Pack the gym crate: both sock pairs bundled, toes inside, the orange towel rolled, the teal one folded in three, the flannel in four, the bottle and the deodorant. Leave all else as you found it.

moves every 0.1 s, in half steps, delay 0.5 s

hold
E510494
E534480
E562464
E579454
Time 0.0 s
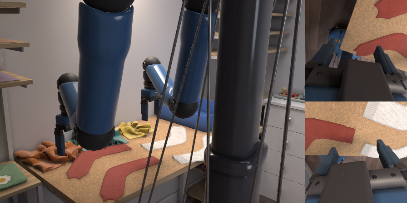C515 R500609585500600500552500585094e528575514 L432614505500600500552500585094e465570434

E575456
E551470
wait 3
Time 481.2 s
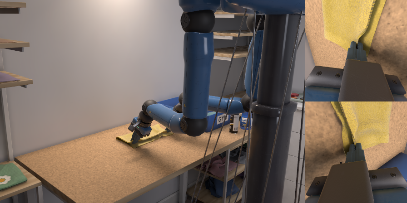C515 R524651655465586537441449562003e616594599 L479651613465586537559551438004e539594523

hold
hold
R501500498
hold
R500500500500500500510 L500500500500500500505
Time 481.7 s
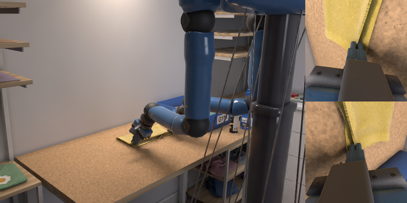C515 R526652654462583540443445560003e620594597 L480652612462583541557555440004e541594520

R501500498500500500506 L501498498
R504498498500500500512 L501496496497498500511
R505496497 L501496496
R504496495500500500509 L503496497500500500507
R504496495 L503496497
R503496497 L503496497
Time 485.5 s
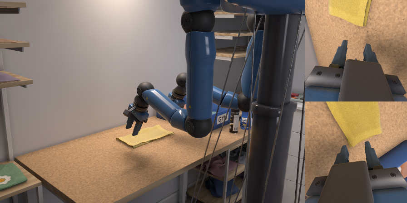C515 R524630648474593526457465583041e611594601 L477630595472591530563541434041e543594518

R461492481488530506500 L474488459
R461496481491530505500 L476490460
R461498481492530504500 L476490460
R461498481494530501500 L477490461
R461498481497532500500 L477492461
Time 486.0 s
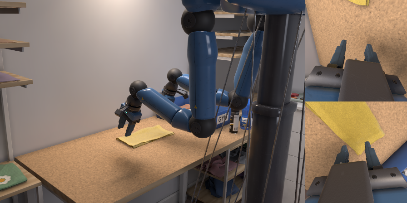C515 R513625643475594522484474595041e600593604 L469626583471591530562542434046e546594517

R461500479496532502500 L476492463
R461500479496532502500 L476490463500500500503
R461498479494532501500 L478490464
R459498477494532501500 L478492464
R459498477497532500500 L480494464
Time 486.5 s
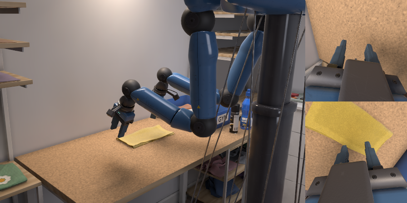C515 R502624638479595522513481597041e590590606 L463623572471591530562542434046e547594519

R460500476497532500500 L480494464
R460500473496532502500 L481494467
R459498472496532502500 L480494468
R459498475494532501500 L481496469
R459498475494530501500 L483498471
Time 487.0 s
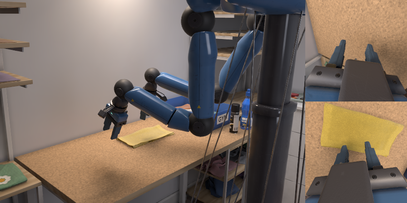C515 R491624632485596523543485589041e578585606 L456621562471591531562542434049e545594522

R466498478497526500500 L486498476
R477500484499518502500 L489498481
R489500491499510502500
L500498497
hold
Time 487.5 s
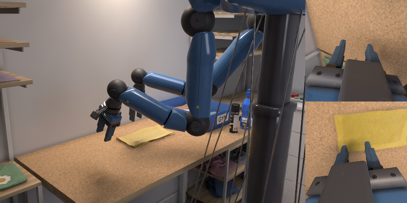C515 R479625625492597523568488572041e564578604 L451620553471591531562542434049e542594523

hold
hold
hold
R500504500 L500504500
R501516498e500518500 L502516501e500518500
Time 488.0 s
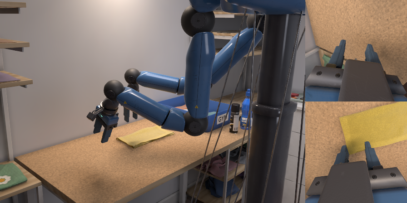C515 R475624622495597523576489564041e558573603 L449620550471591531562542434049e540594524

R501532498e500536500 L502534501e500536500
R502546501e500544500 L500546500e503544500
R499552502e500542500 L500550500e503540500
R500550500e500540500 L500548500e503540500
R500540500e500540500 L501540498e500540500
R500532500e500540500 L501532498e497540500
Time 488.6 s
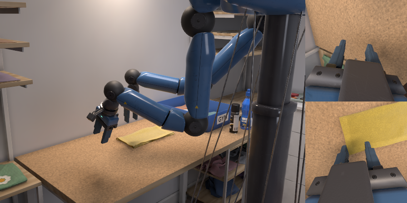C515 R475626622494597523576489564041e558574603 L449621550471591530562542434049e540596524

R500522500e500538500 L500522500e494538501
hold
hold
hold
R503500500
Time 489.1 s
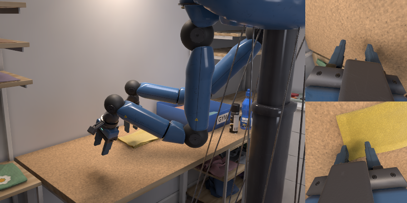C515 R475639622495597523576489564041e558586603 L449634550471591530562542434049e541607524

hold
R498502499
R493506497498500499500
R489512494
R485520493500502497500
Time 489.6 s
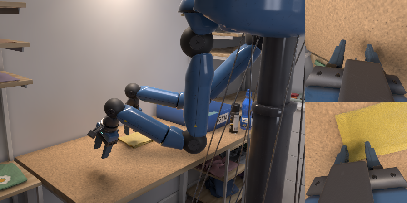C515 R475642622494597523576489564041e558591603 L449637550471591530562542434049e540612524

R483524492500502497500
R485526493498502496500
R489528494498502496500
R495528496498502499500
R498526499498502499500
